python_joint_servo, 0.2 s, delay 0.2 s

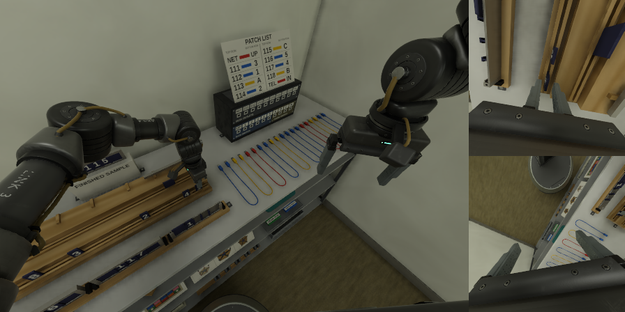R joints 142 43 -112 141 -70 35 -155, 349 -263 406, 0 0 -100, 30 95 0, 110. L joints 87 9 -114 72 -65 4 96, 575 118 82, 0 0 -100, 85 52 0, 22. Torso joints 892. Camera 130 -5 708, 68 -4 -73, -6 -100 0
right.servo_j([2.479, 0.744, -1.950, 2.463, -1.215, 0.608, -2.708])
right.gripper.move(0.110)
left.servo_j([1.512, 0.154, -1.997, 1.261, -1.140, 0.074, 1.681])
left.gripper.move(0.022)
torso.move(0.892)

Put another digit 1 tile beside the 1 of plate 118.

left.servo_j([1.503, 0.152, -2.000, 1.253, -1.134, 0.069, 1.675])
